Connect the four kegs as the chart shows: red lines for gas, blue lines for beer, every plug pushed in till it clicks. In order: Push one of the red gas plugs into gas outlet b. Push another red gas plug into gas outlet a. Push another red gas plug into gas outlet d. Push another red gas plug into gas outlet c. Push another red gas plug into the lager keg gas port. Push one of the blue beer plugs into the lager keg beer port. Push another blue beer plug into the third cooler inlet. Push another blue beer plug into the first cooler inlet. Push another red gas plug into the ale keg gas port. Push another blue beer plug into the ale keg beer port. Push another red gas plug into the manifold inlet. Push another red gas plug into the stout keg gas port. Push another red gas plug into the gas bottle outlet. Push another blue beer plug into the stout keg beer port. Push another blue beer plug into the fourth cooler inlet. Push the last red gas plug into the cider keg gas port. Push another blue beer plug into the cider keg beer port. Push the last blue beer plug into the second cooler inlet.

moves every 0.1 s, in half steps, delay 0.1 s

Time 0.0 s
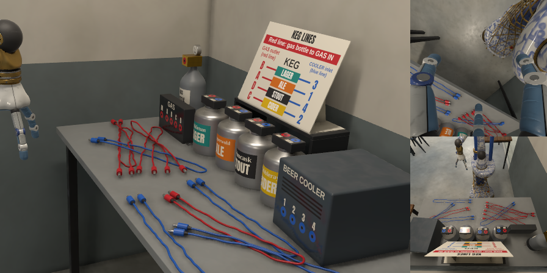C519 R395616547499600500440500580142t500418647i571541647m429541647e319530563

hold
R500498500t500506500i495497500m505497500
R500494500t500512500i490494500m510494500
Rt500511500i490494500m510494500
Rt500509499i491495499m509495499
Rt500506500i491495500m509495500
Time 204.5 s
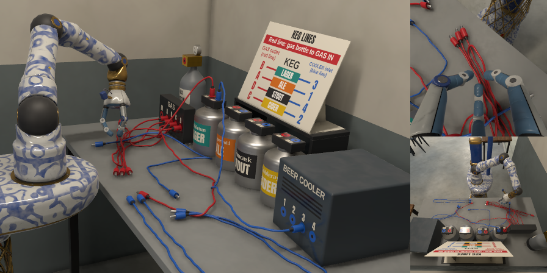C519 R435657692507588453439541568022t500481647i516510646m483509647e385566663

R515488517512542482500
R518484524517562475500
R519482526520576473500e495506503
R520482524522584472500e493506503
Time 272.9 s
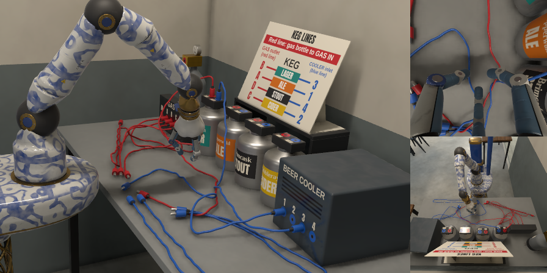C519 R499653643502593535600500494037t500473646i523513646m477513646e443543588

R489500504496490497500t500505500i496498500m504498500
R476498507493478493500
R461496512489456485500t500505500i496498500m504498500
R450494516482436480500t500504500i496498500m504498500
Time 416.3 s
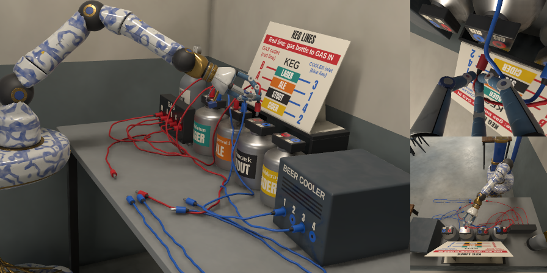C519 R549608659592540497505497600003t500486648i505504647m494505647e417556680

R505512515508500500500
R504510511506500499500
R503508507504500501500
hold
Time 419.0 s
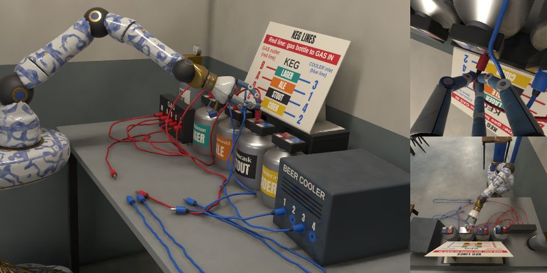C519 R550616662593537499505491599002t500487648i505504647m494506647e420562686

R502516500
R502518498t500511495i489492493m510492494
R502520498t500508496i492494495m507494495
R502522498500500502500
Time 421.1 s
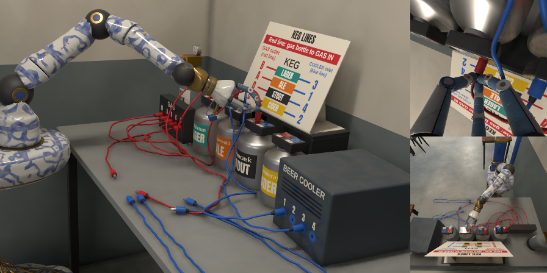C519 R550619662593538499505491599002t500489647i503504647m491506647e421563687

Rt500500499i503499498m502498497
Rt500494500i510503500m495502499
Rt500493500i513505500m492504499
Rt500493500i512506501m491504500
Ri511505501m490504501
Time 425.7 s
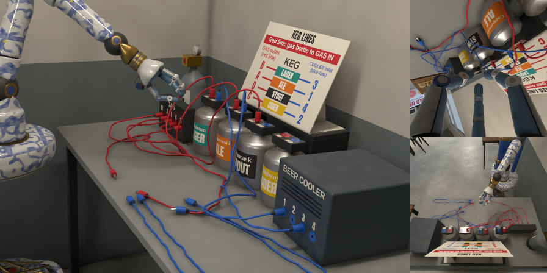C519 R486612661580559486559428536023t500481646i517509647m483510647e368534680

R445530491567572510500
R446530493564574507500
R450530496560576504500
R450532496558580504500
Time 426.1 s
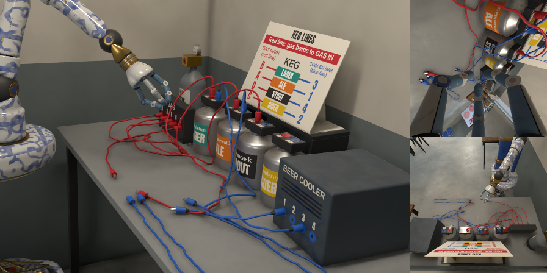C519 R474618659567571479564430467023t500481646i517509647m483510647e363534684

R451534498555582503500
R451536500551584500500e500524563
R453538503545586499500e502532570
R453540503543588499500e505540575
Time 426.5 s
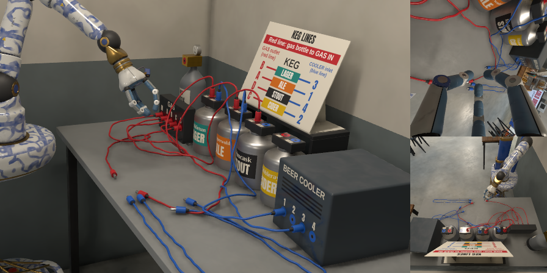C519 R463626659553580473526454415023t500481646i517509647m483510647e361537695

R452542505540590496500e508550581
R450544504536590495500e510554580
R448546504530592494500e511560578
R444548503526592493500e510564573
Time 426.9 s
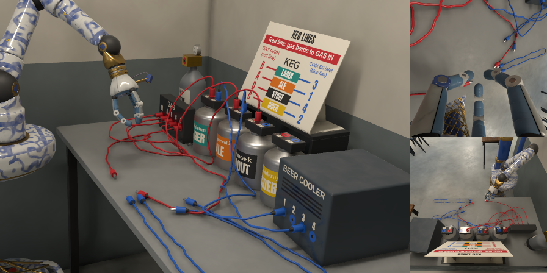C519 R452635660536587467464480409023t500481646i517509647m483510647e362547711

R436552501524594491500e509570569
R433556497520590490500
R442562494514574493500
R456564495507554495500
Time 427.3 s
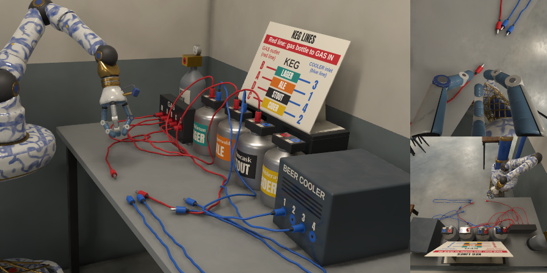C519 R439646659520591463414498448023t500481646i517509647m483510647e364561726

R476552497504528499500
R492534498502510500500
R498516500
hold
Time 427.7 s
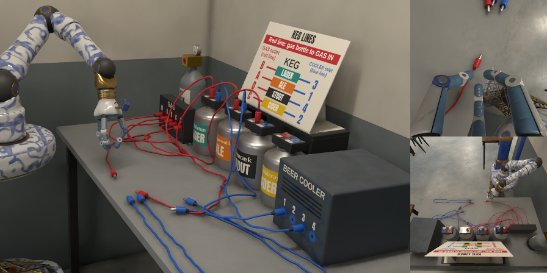C519 R434656659514591462406500466023t500481646i517509647m483510647e367568730

R500500500
hold
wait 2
R500514498
R501534496500498500500
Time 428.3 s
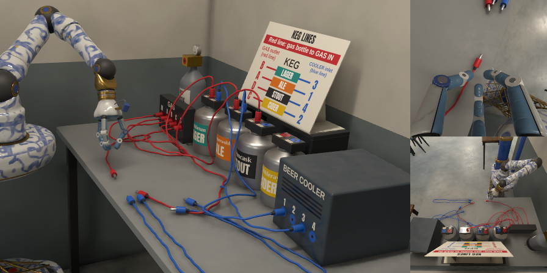C519 R434657659514591462406500465023t500481646i517509647m483510647e367568730

R499556496
R499568496500498498500
R498564498500498498500
R500550500
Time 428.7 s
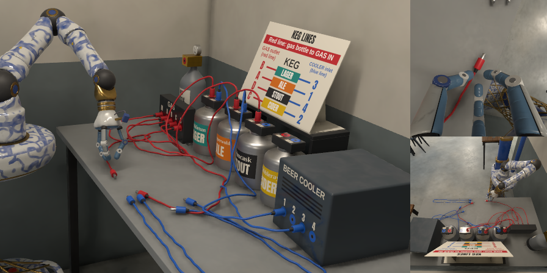C519 R434667658514591462407500464023t500481646i517509647m483510647e373570730

R500534502
R500524502
R500516500
R500512498
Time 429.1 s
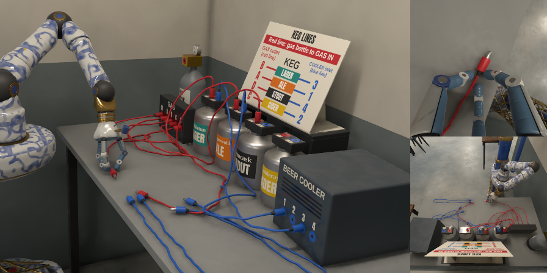C519 R434675658515591462407500464022t500481646i517509647m484509646e377572729

Rm495502503
Rm493502504
Rm491503505
Rm490503505
Rt500502500i497498499m494502504
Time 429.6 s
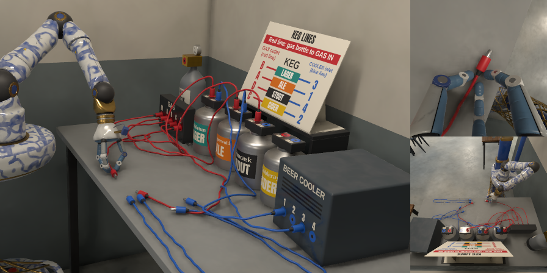C519 R434676658515591462407500464019t500481646i517509647m489508644e378572729

Rt500504500i495497499m498500503
Rt500505500
Rt500504500i496498500m499499503
Rt500504500i496498500m499499502
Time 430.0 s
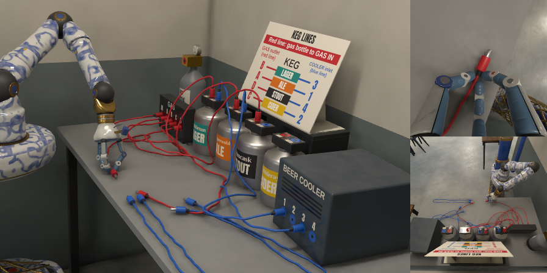C519 R434676658515591462407501464012t500485646i513507646m491507644e378572729

Rt500505500i496498500m500499502
R500506500i496498500m500498502
Rt500506500i496497500m501498502
Rt500506499i495497499m501497501
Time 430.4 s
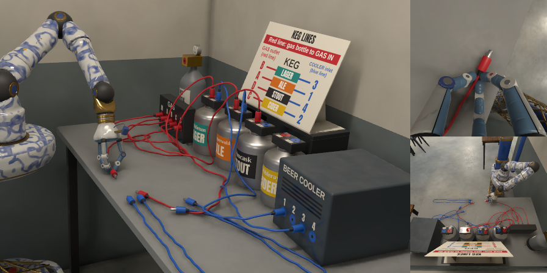C519 R434676658516591462407501464007t500487647i510506647m492506646e378572729

Rt500502499i495496499m497500501
Ri494496499
Ri494495499
Ri494495499
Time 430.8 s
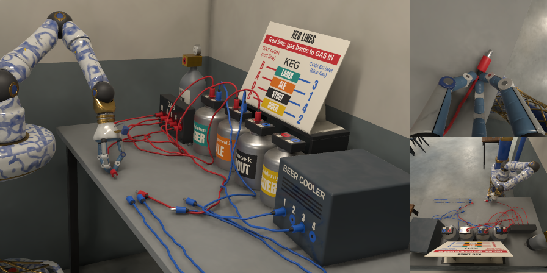C519 R434676658516591462407501464005t500487648i507506648m492506646e378572729

Rt500503499i496496498m499499501
Rt500507497i492494494m503497498
Rt500510496i488491492m507494496
R500506498t500512494i487490490m509493494
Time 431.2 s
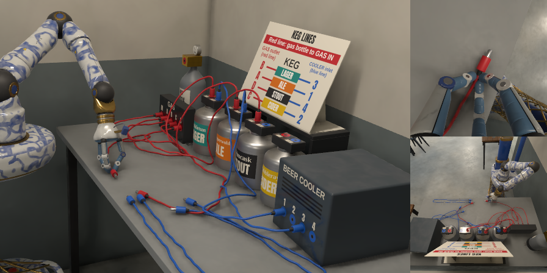C519 R434676658516591462407501464005t500486647i506505649m493506646e378572729

R498498498i488490491
R498486500t500511495
R498464502t500510496i491491493m507495496
R499444504t500507497i494493495m504497498
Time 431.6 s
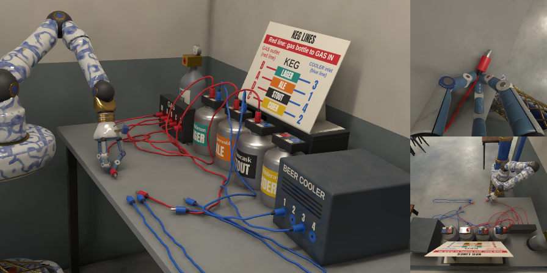C519 R434674658515591462407501464003t500487647i504505647m493505645e377572729

R496432507i494493496m503497498
R496430511i493493495m505496498
R496444511t500509496i492492494m506495497
R496464507i491491494m507495496
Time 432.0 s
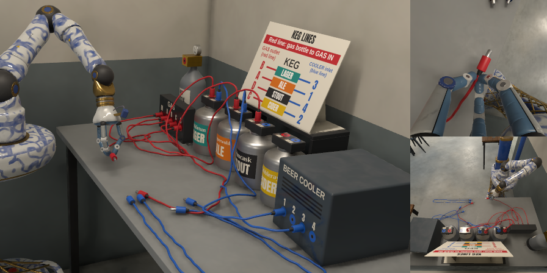C519 R434662660515591463407501464003t500487647i504505647m493506646e368567729

R499482504t500511495i490491493m508494495
Rt500508496i493493495m505496497
Rt500506497i495494496m503497498
hold
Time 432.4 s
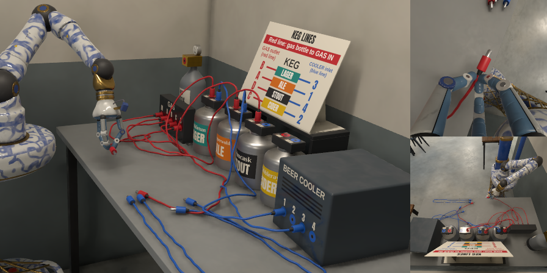C519 R433657661515591462407501464003t500487647i504505647m493505646e365567730

hold
R500490500t500507497e499496504
R500476500e499480504
R500460500e500464502
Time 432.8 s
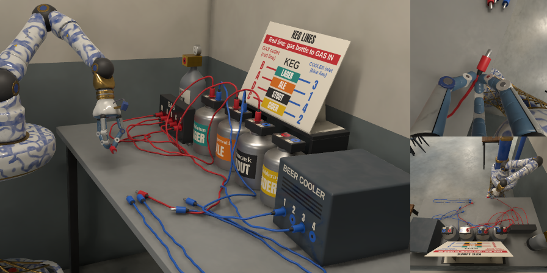C519 R433656661515591462407500464003t500486647i504505647m493505646e365567730

R500448498e496456499
R500452500e496458499
R498458500e498460500
R500462500e500462502
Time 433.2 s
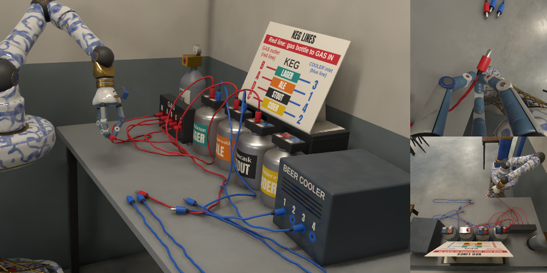C519 R433646661515591462407500464003t500486647i504505647m493505646e364558730

R500462500e502462500
R500464500e502460500
R500476500e506466501
Re506482501
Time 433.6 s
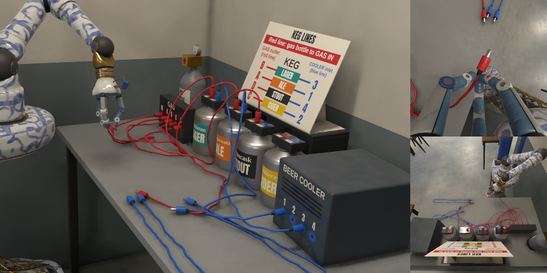C519 R433638661515591462407501464003t500486647i504505647m492505646e364550730

hold
hold
hold
hold
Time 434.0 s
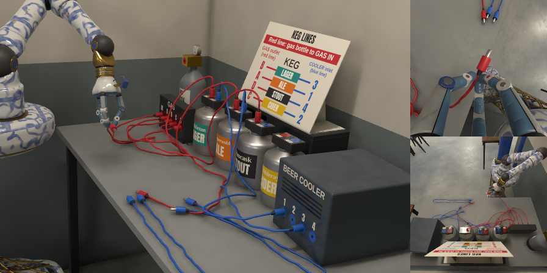C519 R433638661515591462407500464003t500486647i504505647m492505646e365548731

B502500500
B509499500
B519496500
B528494500
B535493499
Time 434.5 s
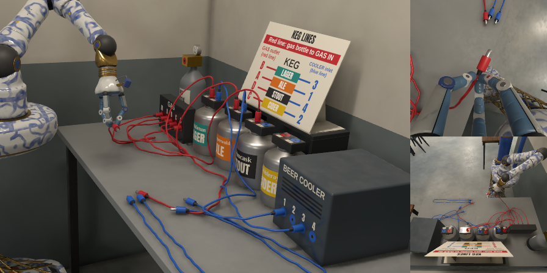C519 R435638662515591462407501464003t500486647i504505647m492506646e369548732

B538493499
B538493500
B533493500
B526494500
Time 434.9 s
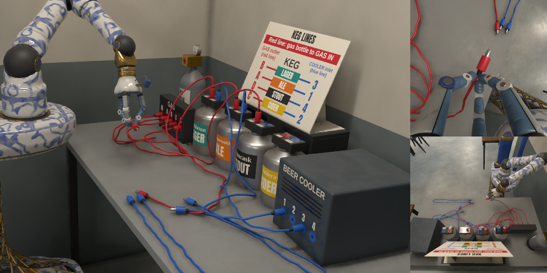C519 R452638666515591462407500464003t500486647i504505647m492506646e384548736

B516497500
hold
hold
hold
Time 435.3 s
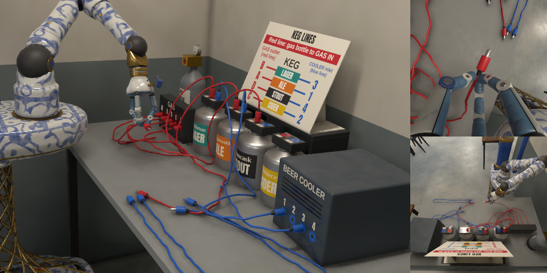C519 R459638669515591462407500464003t500486647i504505647m492506646e391548739

hold
hold
hold
R499486504
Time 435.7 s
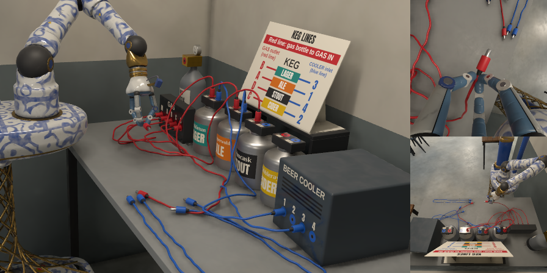C519 R459638669515591462407500464003t500486647i504505647m492506646e391548739

R500472512500498500500
R500458541499490504500
R502454572496482507500
R501458598498470512500i494494496
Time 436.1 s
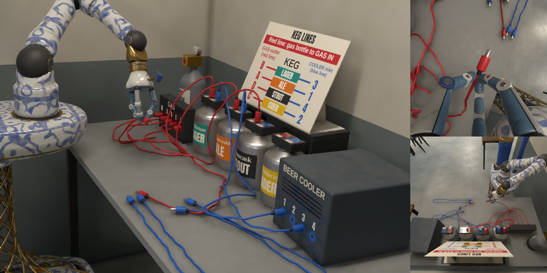C519 R459633672515591463408500461003t500486648i504505647m492506646e386547739

R500466612499460516500t500508496i493493495m505496497
R501472616505450517500t500509496i492493494m506495496
R501474618513442519500t500510496i491492494m507495496
R501474618519436516500t500511495i490491493m508494495
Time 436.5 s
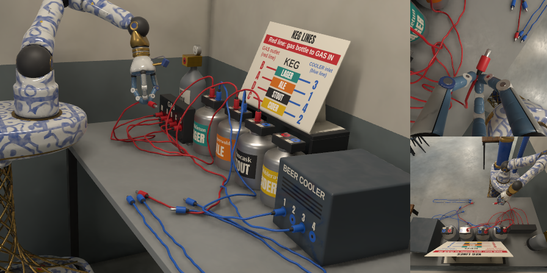C519 R459625695516593466422491438003t500486647i504505647m493506646e374546739

R501474618522432513500t500512494i489491492m509493494
R501474618523428509500
R501474616525428505500
R501474618528428502500
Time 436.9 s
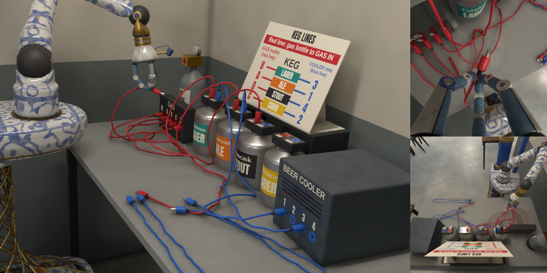C519 R459620720518597487461495408003t500487647i503505647m493506646e370534730

R501474618529432496500
R501474618528436491500e517466456
R501472618529442489500e519476467
R501472618529450487500e523484476
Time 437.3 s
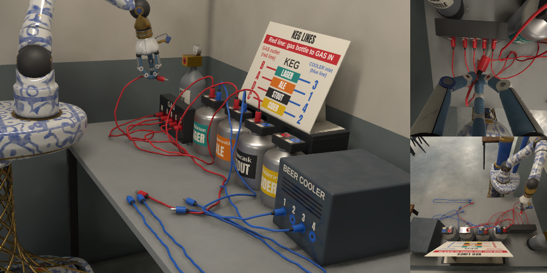C519 R459616742519598511503511401003t500487647i503505647m493505646e373525719

R503474619529460487500e523494488
R509476616528474491500
R520478612526488495500
R539484591519496498500
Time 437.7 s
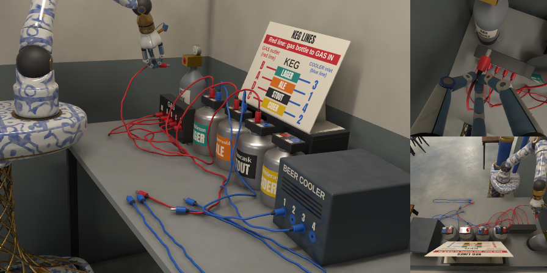C519 R460610767519592535537527411003t500487647i503505647m492505646e377525718

R547490569513498498500
R545496542
R531498520
R517498507t500510495i491492493m508494495
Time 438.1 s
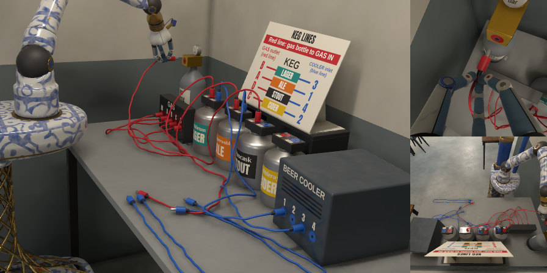C519 R468608786519587545540535415003t500487647i503505647m492506646e385531725

R505500503t500507497i494494496m504496498
R500500502502500500500i495494497m503497498
R500500500502500500500t500507497
hold
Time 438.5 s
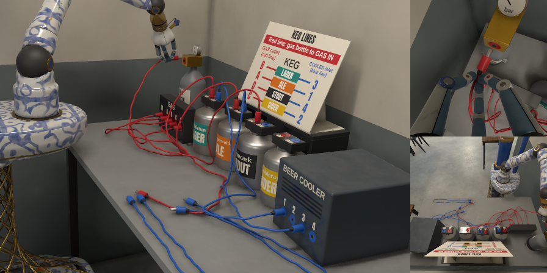C519 R470608787519587546540536416004t500486648i503505647m492506646e387532726

hold
hold
R502502498500500502500
R504506499497500504500
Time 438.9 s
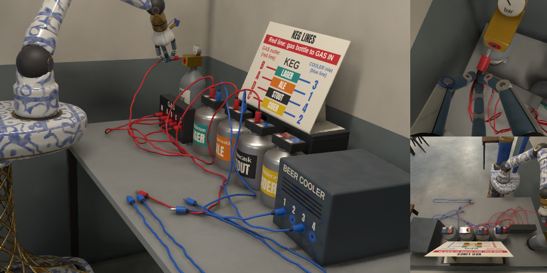C519 R470608787519587546540536416004t500486648i503505647m492506646e387532725

R508510500497498505500
R510510500496498507500
R508508500496498507500
R506504501
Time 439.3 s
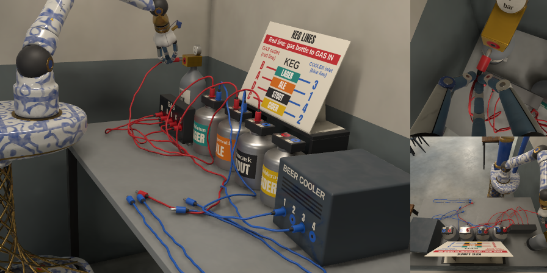C519 R472609787515588545539536415004t500486648i503505647m492506646e390534727

hold
R502500500
hold
hold
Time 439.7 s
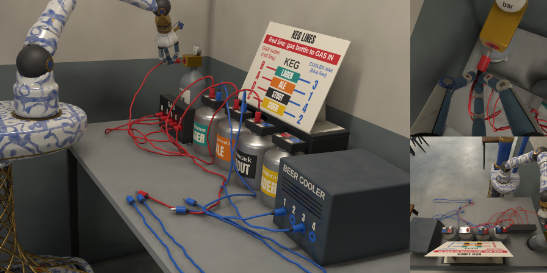C519 R473610787513589544539536415004t500486648i503505647m492506646e392535728

hold
R502500500
R506502501500500498500
R509502504
R509500506
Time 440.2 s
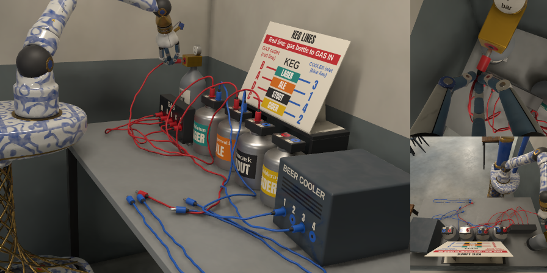C519 R473610787514589544540536415004t500486648i503505647m492506646e392536728

R509498506
R509498504
hold
hold
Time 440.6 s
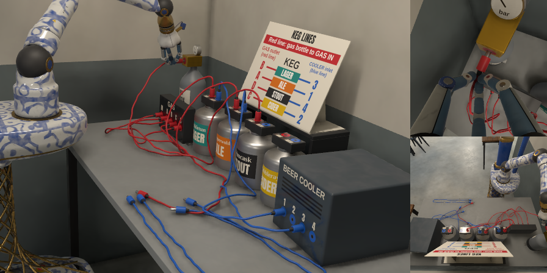C519 R475610788514589544540536415004t500486648i503505647m492506646e393537729

Rt500508496i494494495m505496497
Rt500509496i493493495m506495497
Rt500503499i497495500m503497501
R504500503
R507500504m504497500
R509500506t500504498m507496499
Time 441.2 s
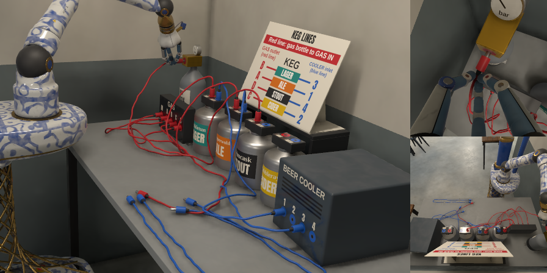C519 R475610789514589544540536415004t500485649i503504649m491505648e394537729

R509498506m508496498
R509498506m509495498
R509498506t500509496i492494495m508496495
R511500506t500512495i488492492m513494492
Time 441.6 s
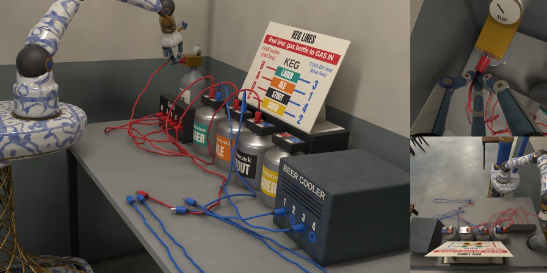C519 R477610789514589544540536415004t500484649i504504649m492504650e395538729

R511500504t500515493i485490489m517492489
R513500505t500514494m516492490
R515500507
R515500507
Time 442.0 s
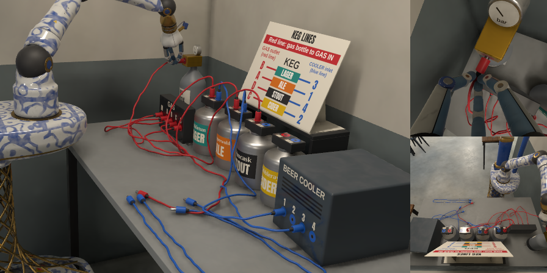C519 R477610790513589544540536416003t500486648i502505648m492504649e396539730

R515500507
R517502507t500513494
R519502508
R519500508
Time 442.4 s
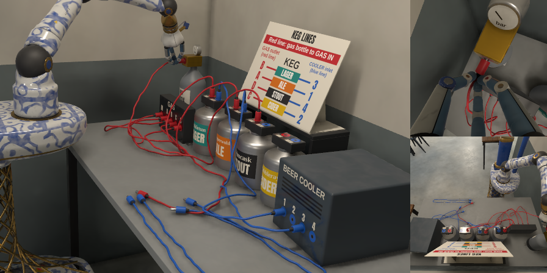C519 R478610790513589544540536416004t500486648i500505648m490504649e397540730

R517500507e505512507
hold
Rm519492489
R513502505
